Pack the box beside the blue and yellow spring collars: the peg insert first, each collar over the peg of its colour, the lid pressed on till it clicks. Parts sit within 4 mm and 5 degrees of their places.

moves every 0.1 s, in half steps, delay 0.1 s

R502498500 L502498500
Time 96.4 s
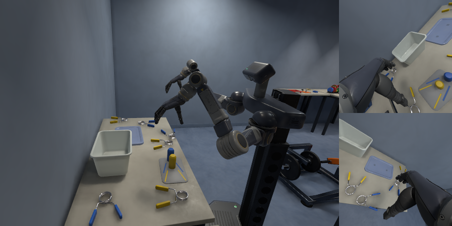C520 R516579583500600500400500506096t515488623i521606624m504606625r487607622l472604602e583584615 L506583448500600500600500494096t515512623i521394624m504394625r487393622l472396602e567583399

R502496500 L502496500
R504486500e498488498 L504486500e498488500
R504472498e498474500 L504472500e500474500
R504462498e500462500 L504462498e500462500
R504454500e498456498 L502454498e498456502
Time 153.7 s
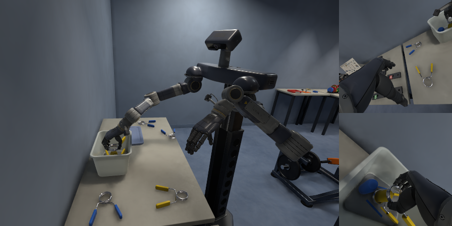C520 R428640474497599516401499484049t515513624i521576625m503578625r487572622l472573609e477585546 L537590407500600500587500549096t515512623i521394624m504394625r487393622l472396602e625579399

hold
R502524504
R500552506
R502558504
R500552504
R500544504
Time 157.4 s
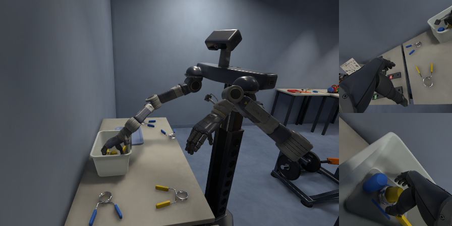C520 R428649474497599516401499484079t515499624i521594625m504594625r487594622l472596607e478588546 L537590407500600500587500549096t515512623i521394624m504394625r487393622l472396602e625579399

R502394502e478450505
R504396500500498498500e482452501
R518402493500492498500e486458501
R535416484498486500500
R559452471498476500500
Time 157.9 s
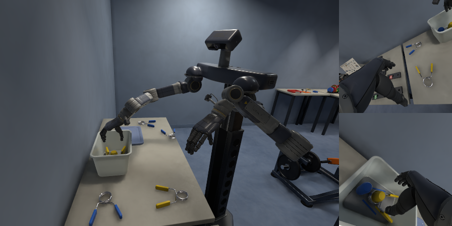C520 R430621472496599516402499480079t515499624i521594625m504594625r487594622l472596607e474576548 L537590407500600500587500549096t515512623i521394624m504394625r487393622l472396602e625579399

R578488460498468498500
R586512456496464498500e504512498
R586524456496462498500
R584530458496464496500
R586532458498464496500
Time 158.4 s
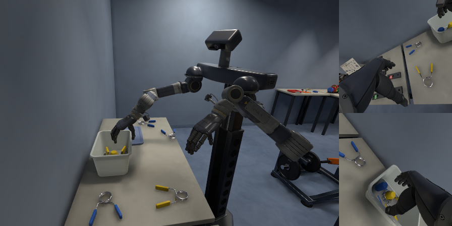C520 R449620462493599512412499453079t515499624i521594625m504594625r487594622l472596607e474579547 L537590407500600500587500549096t515512623i521394624m504394625r487393622l472396602e625579399

R584532458496464496500
R584532456496464496500e509518484
R584534456498464498500e509512478
R584532456496464496500e511514475
R584532458496464496500
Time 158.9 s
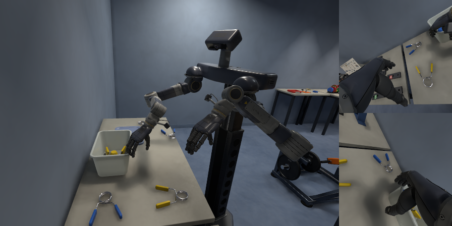C520 R475630447492600506436500423079t515499624i521594625m504594625r487594622l472596607e478585541 L537590407500600500587500549096t515512623i521394624m504394625r487393622l472396602e625579399

R584532458498464496500
R584534458498464496500
R584534458498464496500e516510465
R584532456498464496500e518506461
R584532456498464496500e522508457
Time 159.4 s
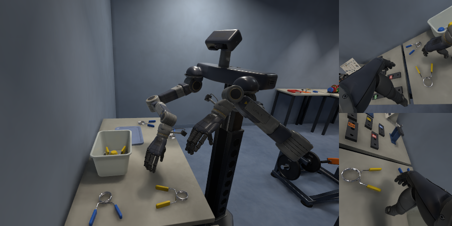C520 R499640435495600502466500406079t515499624i521594625m504594625r487594622l472596607e483589531 L537590407500600500587500549096t515512623i521394624m504394625r487393622l472396602e625579399

R584536458498464494500e524510457
R582538458498464494500e528510455
R576540460498466496500e532508453
R568542465500470496500
R551542474500478498500
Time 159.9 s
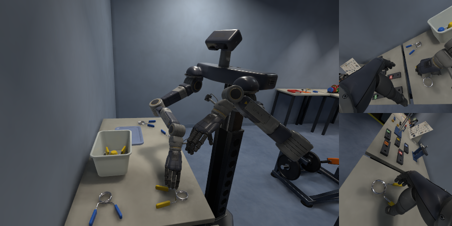C520 R519650423498600501497501400079t515499624i521594625m504594625r487594622l472596607e489591521 L537590406500600500587500549096t515512623i521394624m504394625r487393622l472396602e624579399

R533538484498486498500
R516522495
R504506502
hold
hold
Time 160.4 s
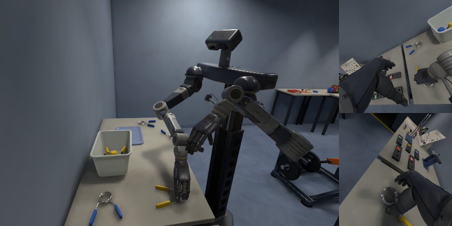C520 R528658418500600500509500400079t515499624i521594625m504594625r487594622l472596607e494593516 L537590407500600500587500549096t515512623i521394624m504394625r487393622l472396602e624579399

R500518502t500505500i500495500m500496500r500496500l500497501
R500538502t500506500i500494500m500495500r500495500l500496502
R500540504t500506500m500495500r500495500
R500530504t500506500i500494500m500495500r500495500l500493501
R500516502t500506500i500494500m500495500r500495500l500493501
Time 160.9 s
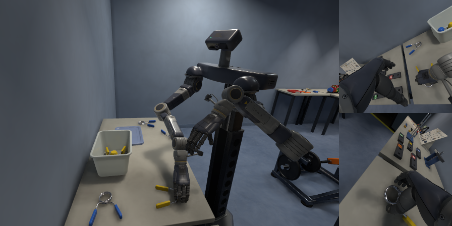C520 R527664418500600500509500400069t515505624i521588625m504589625r487590621l472592608e496596516 L537590406500600500587500549096t515512623i521394624m504394625r487393622l472396602e624579399

Rt500505500i500494500m500495500r500495500l500494500
Rt500505500i500495500m500495500r500495500l500495500
Rt500504500i500495500m500495500r500495500l500495500
Rt500504500i500495500m500495500r500495500l500494500
Rt500499500i499500500m500495500r500495500l500494500
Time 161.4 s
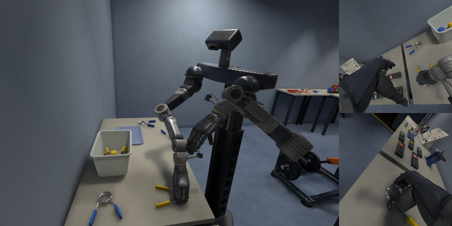C520 R527666418500600500509500400054t515512624i521580625m504581625r487581621l472581609e497597516 L537590407500600500587500549096t515512623i521394624m504394625r487393622l472396602e624579399

Rt501508500i499497500m500499500r500495500l500498500
Rt502523497i499490499m500496499
Rt503537492i500483497m500493498
Rt502537490i500480496m500490497
Rt502536489i500477495m500486497r500497500l500497500
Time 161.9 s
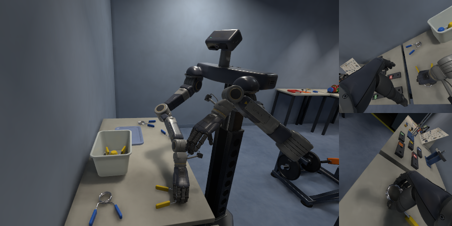C520 R527666418500600500509500400050t516515624i521580625m504581625r487576622l472577609e497597516 L537590407500600500587500549096t515512623i521394624m504394625r487393622l472396602e624579399

Rt502535490
Ri499476495r500495499
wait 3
Rt502536489
hold
hold
R500494504
R500476504e490488498
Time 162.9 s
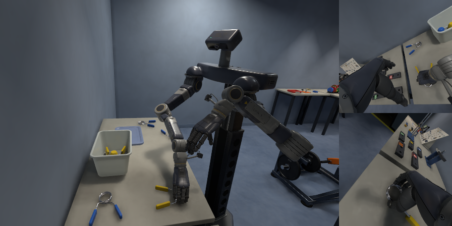C520 R527666418500600500509500400049t515516624i522579625m504581625r487574621l472575609e497597516 L537590407500600500587500549096t515512623i521394624m504394625r487393622l472396602e624579399

R500454502e484478499
R502432502e480472499
R502416502e478468499
R502418504e480466497
R500432504e486470497
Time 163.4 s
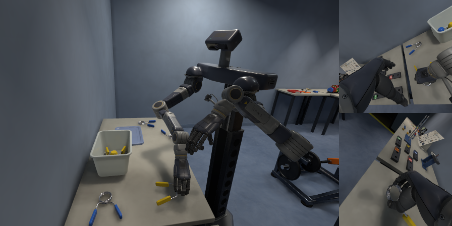C520 R527650418500600500508500400049t516516624i522578625m503580625r487574621l472575609e492589516 L537590407500600500587500549096t515512623i521394624m504394625r487393622l472396602e624579398

R502460502e494482496
R502486502
Rt500536489i498478495m501486497r501496500
hold
R500492502
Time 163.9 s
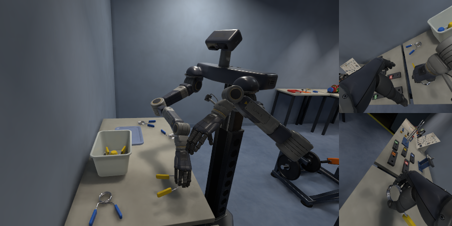C520 R528643419500600500509500400049t516516624i522578625m503580625r487574621l472575609e491587515 L537590407500600500587500549096t515512623i521394624m504394625r487393622l472396602e624579399

R500466504r502495499
R496436506498502502500
R483418513498508502500e478464505
R467414524500514502500e473458513
R448426534500524502500e469464525
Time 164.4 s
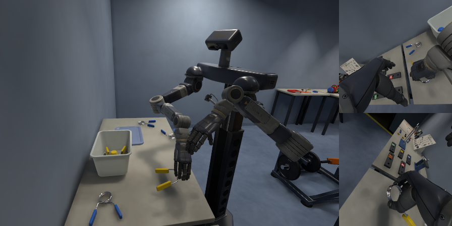C520 R526632419499600499506499400049t514515624i521578625m504580626r487575622l472575609e488582516 L537590406500600500587500549096t515512623i521394624m504394625r487393622l472396602e624579399

R430446541500530504500
R422464548500534504500
R420476548500534502500
R420486548502534504500e478492543
R420492548502536504500e482490539
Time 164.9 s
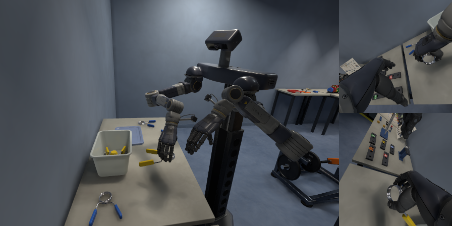C520 R504618432497600500474499403049t514515624i521578625m504580626r487575622l472575609e478577530 L537590407500600500587500549096t515512623i521394624m504394625r487393622l472396602e624579399

R420494548502536504500e484494541
R420496548502534504500e488496537
R420494548502534504500e488496539
R420494548502534504500e490496537
R420494548502536504500e491496532
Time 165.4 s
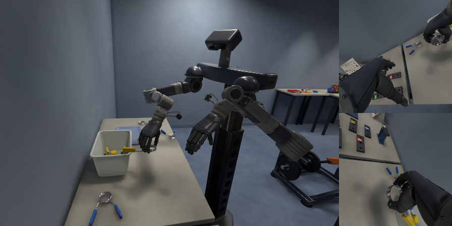C520 R484617443495600503446500416049t514515624i521578625m504580626r487575622l472575609e475576539 L537590407500600500587500549096t515512623i521394624m504394625r487393622l472396602e625579399

R420494548502536504500e493494528
R418494548504534504500e493492528
R420494548504534502500e495492522
R420496548502536502500e495492520
R418494548502536504500
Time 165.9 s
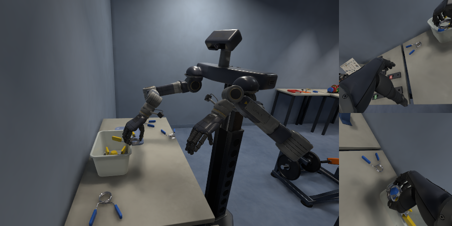C520 R458616457495600507419500441049t514515624i521578625m504580626r487575622l472575609e473574548 L537590407500600500587500549096t515512623i521394624m504394625r487393622l472396602e625579399

R418494548504534504500
R420494548504534502500
R426496545504534502500
R432494541504530502500e498486498
R444494535502524502500e498488498
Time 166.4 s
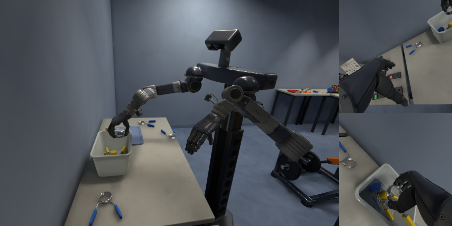C520 R436615470497599512404500471049t514515624i521578625m504580626r487575622l472575609e472572550 L537590407500600500587500549096t515512623i521394624m504394625r487393622l472396602e625579399

R457496526502518502500e498488494
R477498515502510502500e500496494
Re500496496
hold
hold
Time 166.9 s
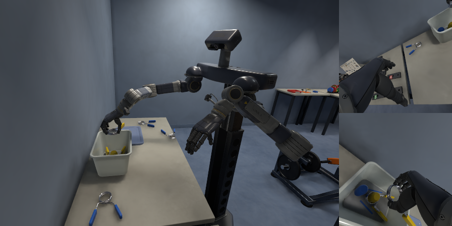C520 R428614474497599513402500482049t514515624i521578625m504580626r487575622l472575609e472571550 L537590407500600500587500549096t515512623i521394624m504394625r487393622l472396602e625579399

R502530502502502500500
R502564500504502500500
R502582498504502500500
R502582500
R504576502502500502500t502537489m502486496r501494499e512532491
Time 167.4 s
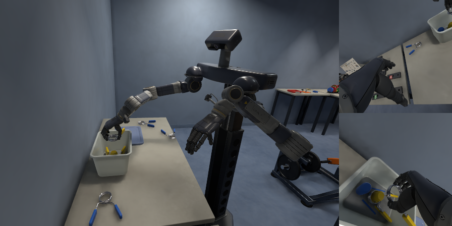C520 R428626474498599515401500484049t514515624i521578625m504580626r487575622l472575609e474576548 L537590407500600500587500549096t515512623i521394624m504394625r487393622l472396602e625579399

R502570502e510526490
R502560502e510524490
R502552504e510522492
R502544502e510518492
R500538502e508516492
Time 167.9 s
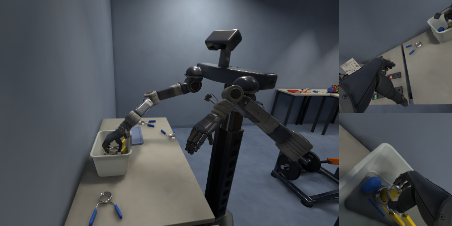C520 R428645474497599516401500484049t515515624i521578625m505580626r487575622l472575609e476584547 L537590407500600500587500549096t515512623i521394624m504394625r487393622l472396602e625579399

R500528502e506512492
R502518504e504506494
R502508502
R502502502
hold
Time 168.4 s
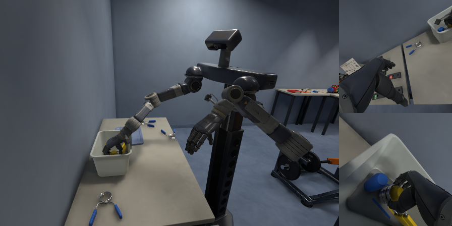C520 R428653474497599516401500483049t515515624i521578625m505580625r487574622l472575609e478587545 L537590407500600500587500549096t515512623i521394624m504394625r487393622l472396602e625579399

hold
Rt502529493i498484497m500490497r500496499
Rt501510499i499495500m500496500r500499500
Rt500499500i500501500m500501500r500501500l500501500
Rt500498500i500502500m500502500r500503500l500503500
Rt500498500i500503500m500503500r500504500l500504500
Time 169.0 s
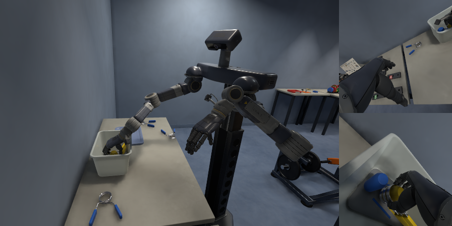C520 R428653474497599516401500483052t515513625i521579625m505581626r487575622l472575609e478587545 L537590407500600500587500549096t515512623i521394624m504394625r487393622l472396602e625579399

Rt500497500i500504500m500504500r500505500l500505500
Rt500487499i500511500m500511500r500513500l501512500
Rt500486500i500513500m500513500r500516500l500515499
Rt500490500i500509500m500508500
Rt500497500m500502500l500506498
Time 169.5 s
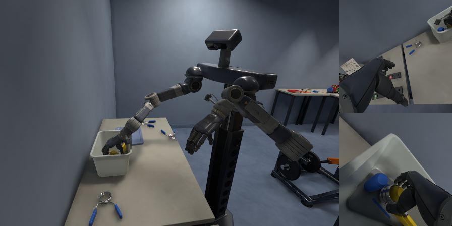C520 R428653474497599516401500484078t515500624i521592626m504594626r487591622l472591608e478587545 L537590407500600500587500549096t515512623i521394624m504394625r487393622l472396602e625579399

Rt500501500
hold
hold
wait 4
R500496504
R500490504
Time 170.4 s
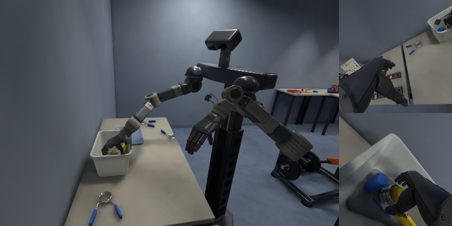C520 R428653474497599516401500484079t515500624i521594626m504594626r487594622l472595607e478587545 L537590407500600500587500549096t515512623i521394624m504394625r487393622l472396602e625579399

R502466502
R502438502
R502416502
R502402502e484458507
R500396504e482448503
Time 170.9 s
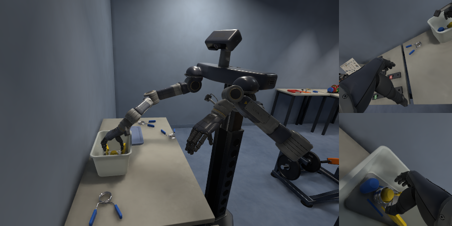C520 R428635474497599516401500484079t515500624i521594626m504594626r487594622l472595607e475580548 L537590407500600500587500549096t515512623i521394624m504394625r487393622l472396602e625579399

R500398510500504498500e486452505
R506418538498512498500e489468525
R509444572498522500500e492482548
R508474596498530500500
R509498604496532500500
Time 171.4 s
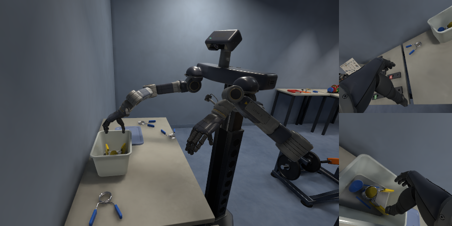C520 R430616484499599515400499496079t515500624i521594626m504594626r487595622l472595607e472572554 L537590406500600500587500549096t515512623i521394624m504394625r487393622l472396602e625579399

R511514606496534498500
R511520604498534498500e515520567
R511524602498532500500e519520565
R513526602498532500500e525526565
R513524602498532500500e529526563
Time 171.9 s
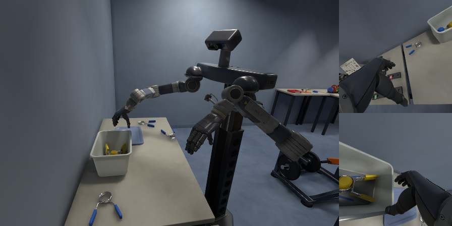C520 R432621513503599511404500527079t515500624i521594626m504594626r487595622l472595607e476578574 L537590407500600500587500549096t515512623i521394624m504394625r487393622l472396602e625579399

R511524602498532500500e531522561
R511526602498532502500e535520558
R513524602498532502500
R513524602498532500500
R513526602498532500500
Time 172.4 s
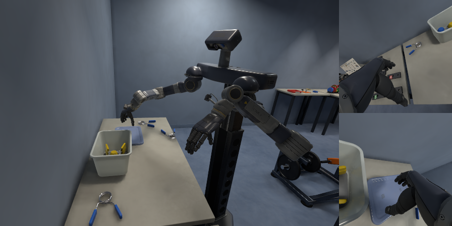C520 R435628541505600507417500556079t515500624i521594626m504594626r487595622l472595607e486585592 L537590407500600500587500549096t515512623i521394624m504394625r487393622l472396602e625579399

R513524602500532502500e546514548
R511524600500532502500e546510546
R511526600498532502500e548514540
R513524602498532502500e550514536
R513524602500532502500e549512532
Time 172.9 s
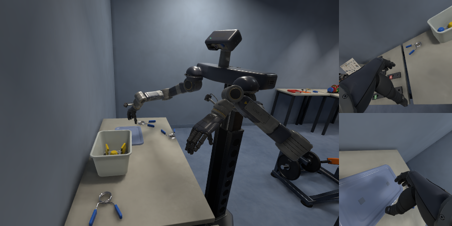C520 R438635569505600503438500579079t515500624i521594626m504594626r487595622l472595607e500590606 L537590407500600500587500549096t515512623i521394624m504394625r487393622l472396602e624579399

R513524600500532502500e545510526
R513524600498532502500e545510524
R513524600498532504500e543510520
R513524602500534504500e537508516
R513524600500532502500e531506513
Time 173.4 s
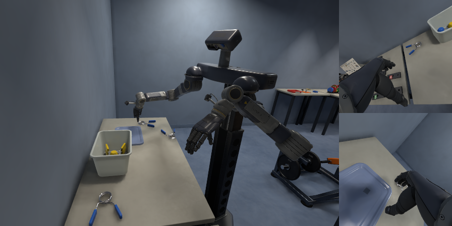C520 R442643600503600501469500595079t515500624i521594626m504594626r487595622l472595607e516594615 L537590407500600500587500549096t515512623i521394624m504394625r487393622l472396602e624579399

R513526600500532502500e526506509
R512530598500532504500e522506505
R512534590500530504500e516506503
R512536580500526502500e508506500
R509536560500518502500
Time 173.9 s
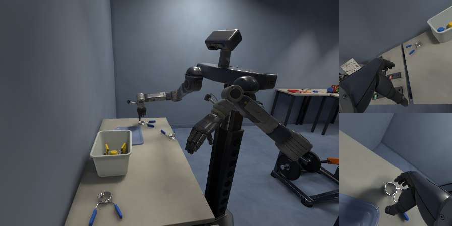C520 R444652625501600499497501600079t515500624i521594626m504594626r487595622l472595607e522595616 L537590407500600500587500549096t515512623i521394624m504394625r487393622l472396602e624579399

R506534538502512502500
R505520518
hold
R502498500
hold
hold
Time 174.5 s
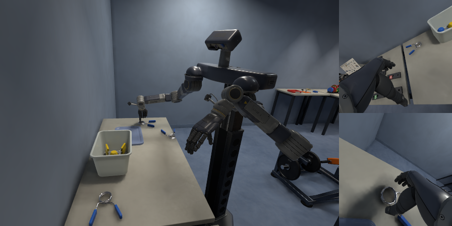C520 R445657631500600500502500600079t515500624i521594626m504594626r487595622l472595607e522597615 L537590407500600500587500549096t515512623i521394624m504394625r487393622l472396602e624579399

hold
R502500498
hold
hold
R502498498
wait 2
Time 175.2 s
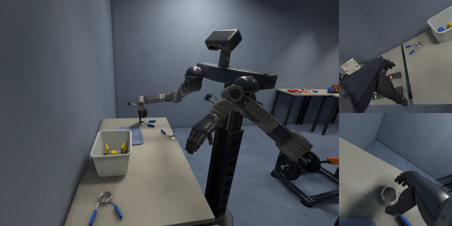C520 R445657630500600500502500600079t515500624i521594626m504594626r487595622l472595607e522597615 L537590407500600500587500549096t515512623i521394624m504394625r487393622l472396602e624579399

R500520502t500505500i500496500m500496500r500496499l500496502
R498540502500502502500
R498540500t500505500i500496500m500496500r500496500
R500530502500500500500t500505500i500496500m500495500r500494500l500494501
R502516500i500496500l500493501
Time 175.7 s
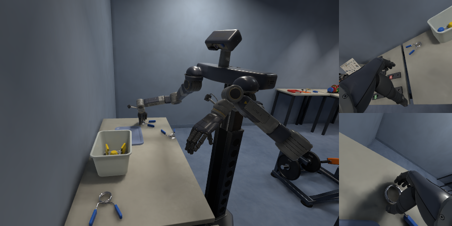C520 R444665630500600500503500600070t515505624i521589626m504590626r487590621l472591609e521599613 L537590407500600500587500549096t515512623i521394624m504394625r487393622l472396602e624579399

R504504500t500504500i500496500m500495500r500495500l500494500
Rt500504500i500495500m499495500r500495500l500496500
Rt500504500i500495500m499495500r500495500l500496500
Rt500504500i500495500m500495500r500495500l500495500
Rt500504500i500495500m500494500r500495500l500495500
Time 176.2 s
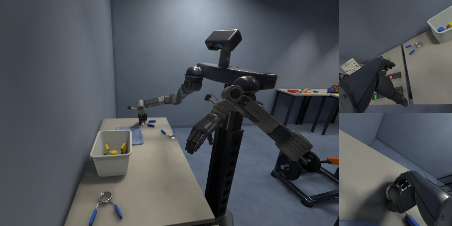C520 R444666630500600500503500600056t515511624i521582625m504582626r487581621l472581609e521600612 L537590407500600500587500549096t515512623i521394624m504394625r487393622l472396602e624579399

Rt500504500i500495500m500494500r500495500l500495500
Rt500499500i500495500m500500499r500495500l500495500
Rt500508500i500497500m500498499l500499500
Rt501523496i500491498m500494498
Rt503537491i499484497m500490498
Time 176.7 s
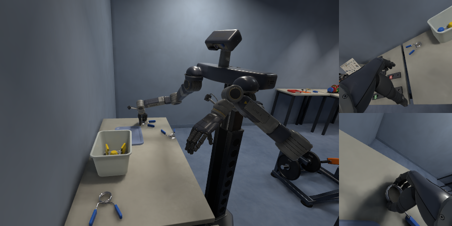C520 R444666630500600500503500600052t515512625i521578626m504580625r487575621l472575609e521600612 L537590407500600500587500549096t515512623i521394624m504394625r487393622l472396602e624579399

Rt503537490i499481496m501489497
Rt503537490i499478496m501485497r500497500l500498500
Rt502536490r501495499l500497500
Rr501495499
Rt502537489r501495499
hold
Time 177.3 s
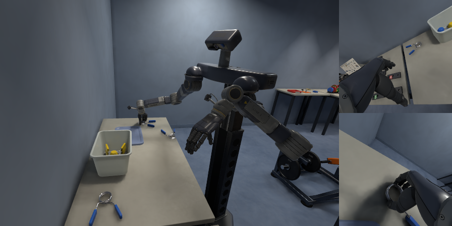C520 R444666630500600500503500600049t516515624i521578626m504579625r487573621l472573609e521600612 L537590407500600500587500549096t515512623i521394624m504394625r487393622l472396602e624579399

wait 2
R502494500
R502476500e498486510
R502454500
R502430502
R502416502
R502420500e497470518
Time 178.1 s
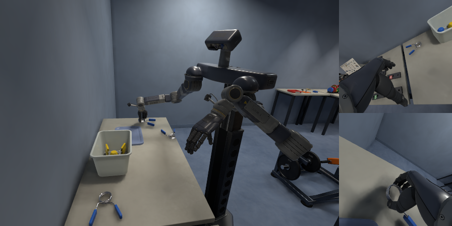C520 R444657630499600500503500600049t516515624i521578626m504580626r487573622l472573609e521597615 L537590407500600500587500549096t515512623i521394624m504394625r487393622l472396602e624579399

R502432500e495470516
R502460500
hold
R502498500
hold
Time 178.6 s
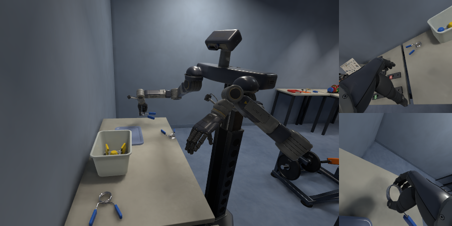C520 R444643630499600500503500600049t516515624i521578626m504580626r487573622l472573609e521591618 L537590407500600500587500549096t515512623i521394624m504394625r487393622l472396602e624579399

hold
hold
R504498500
hold
hold
Rt500537489i499479495
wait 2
R501492468500490498500
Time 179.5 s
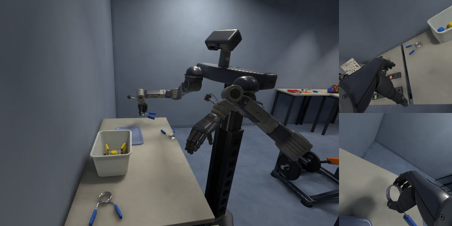C520 R444643630500600500503500600049t515515624i522577625m504579626r487573622l472573609e521592618 L537590407500600500587500549096t515512623i521394624m504394625r487393622l472396602e624579399

R497486434500480498500
R496482412500474498500e490502494
R496482402500472498500e482498493
R493482398500470498500e473498489
R493480398500470498500e471500487
